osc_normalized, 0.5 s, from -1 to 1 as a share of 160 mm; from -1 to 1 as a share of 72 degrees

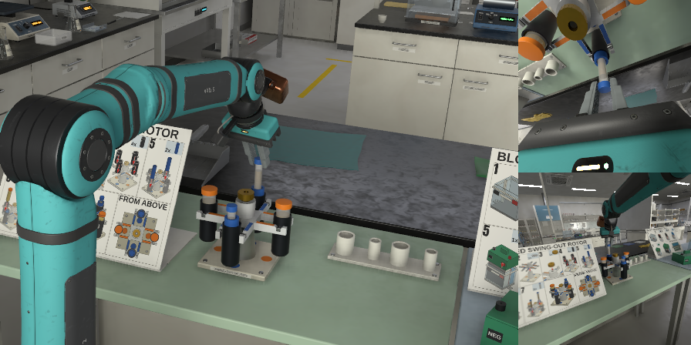R 662 -300 1001, 39 -24 -89, 53 85 0, 21. Camera -808 -219 1570, 92 -5 -38, -3 -100 6

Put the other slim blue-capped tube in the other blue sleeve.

[0.002, 0.002, -0.189, -0.006, 0.003, 0.000, 0.73]
